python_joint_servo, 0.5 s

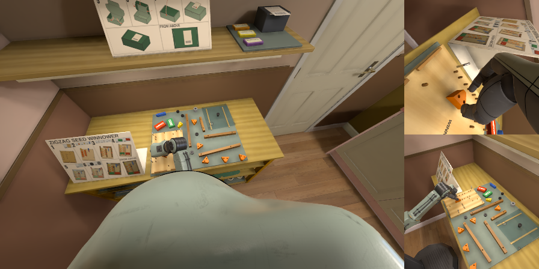R joints 4 -3 117 34 -84 -86, 532 81 83, 44 -9 -90, 20 98 0, 18, tips 19 31 148, 20 82 150, 8 54 76, -13 51 68. Torso joints 727. Base. Head -20 57. Camera 95 -24 855, 52 -19 -84, -34 -94 0
arm.servo_j([0.068, -0.050, 2.035, 0.589, -1.462, -1.499])
arm.gripper.move(0.018)
arm.move_thumb(0.019, 0.031, 0.148)
arm.move_index(0.020, 0.082, 0.150)
arm.move_middle(0.008, 0.054, 0.076)
arm.move_ring(-0.013, 0.051, 0.068)
torso.move(0.727)
base.move(0.000, 0.000, 0.000)
head.move(-0.350, 0.990)

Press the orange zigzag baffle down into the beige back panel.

arm.servo_j([0.094, 0.142, 1.934, 0.522, -1.810, -1.134])
arm.gripper.move(0.027)
arm.move_thumb(0.019, 0.024, 0.149)
arm.move_index(0.019, 0.087, 0.150)
arm.move_middle(0.008, 0.052, 0.085)
arm.move_ring(-0.013, 0.048, 0.078)
